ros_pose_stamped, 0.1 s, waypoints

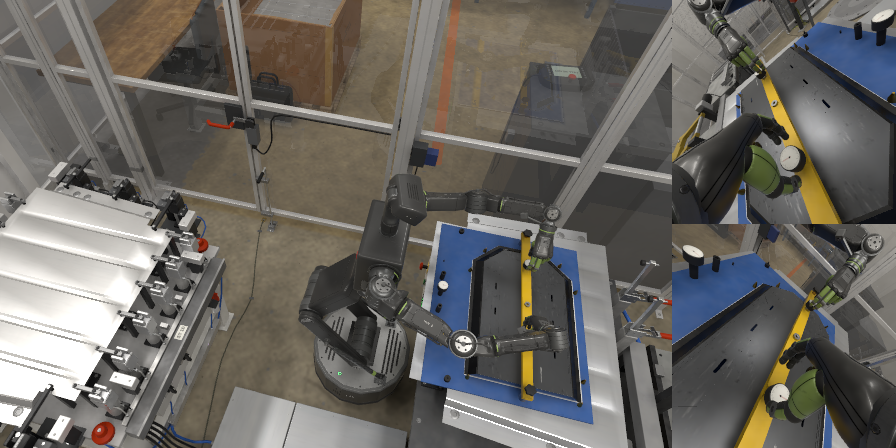R 601 -163 310, -1 -1 -100, -4 100 -1, 59, tips 15 9 124, 24 82 125, 6 83 125, -10 40 61, -22 40 56. L 618 185 301, -1 1 -100, 0 100 1, 58, tips 15 -11 124, 24 -83 126, 6 -83 125, -10 -40 63, -22 -39 55. Base. Camera 58 -1063 1865, -13 61 -78, 97 25 3
right_pose: {position: {x: 0.6010, y: -0.1628, z: 0.3098}, orientation: {x: 0.022, y: -1.000, z: 0.007, w: 0.006}}
right_gripper: {position: 0.0589}
right_thumb: {thumb_x: 0.0149, thumb_y: 0.0088, thumb_z: 0.1242}
right_index: {index_x: 0.0237, index_y: 0.0824, index_z: 0.1249}
right_middle: {middle_x: 0.0063, middle_y: 0.0830, middle_z: 0.1252}
right_ring: {ring_x: -0.0098, ring_y: 0.0403, ring_z: 0.0612}
right_little: {little_x: -0.0217, little_y: 0.0402, little_z: 0.0555}
left_pose: {position: {x: 0.6176, y: 0.1852, z: 0.3008}, orientation: {x: 0.000, y: -1.000, z: -0.004, w: 0.006}}
left_gripper: {position: 0.0576}
left_thumb: {thumb_x: 0.0150, thumb_y: -0.0106, thumb_z: 0.1243}
left_index: {index_x: 0.0239, index_y: -0.0833, index_z: 0.1258}
left_middle: {middle_x: 0.0061, middle_y: -0.0832, middle_z: 0.1250}
left_ring: {ring_x: -0.0098, ring_y: -0.0405, ring_z: 0.0627}
left_little: {little_x: -0.0217, little_y: -0.0395, little_z: 0.0553}
base: {forward: 0.0000, left: 0.0000, turn_left: 0.000}

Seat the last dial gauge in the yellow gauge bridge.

right_pose: {position: {x: 0.5672, y: -0.1456, z: 0.3318}, orientation: {x: 0.022, y: -1.000, z: 0.006, w: 0.008}}
right_gripper: {position: 0.0576}
right_thumb: {thumb_x: 0.0150, thumb_y: 0.0104, thumb_z: 0.1242}
right_index: {index_x: 0.0237, index_y: 0.0826, index_z: 0.1249}
right_middle: {middle_x: 0.0064, middle_y: 0.0831, middle_z: 0.1252}
right_ring: {ring_x: -0.0098, ring_y: 0.0390, ring_z: 0.0635}
right_little: {little_x: -0.0208, little_y: 0.0393, little_z: 0.0586}
left_pose: {position: {x: 0.6066, y: 0.1911, z: 0.3268}, orientation: {x: -0.009, y: -1.000, z: 0.001, w: 0.003}}
left_gripper: {position: 0.0581}
left_thumb: {thumb_x: 0.0151, thumb_y: -0.0108, thumb_z: 0.1243}
left_index: {index_x: 0.0232, index_y: -0.0838, index_z: 0.1258}
left_middle: {middle_x: 0.0060, middle_y: -0.0830, middle_z: 0.1250}
left_ring: {ring_x: -0.0099, ring_y: -0.0404, ring_z: 0.0639}
left_little: {little_x: -0.0216, little_y: -0.0394, little_z: 0.0559}
base: {forward: 0.0000, left: -0.0001, turn_left: 0.000}
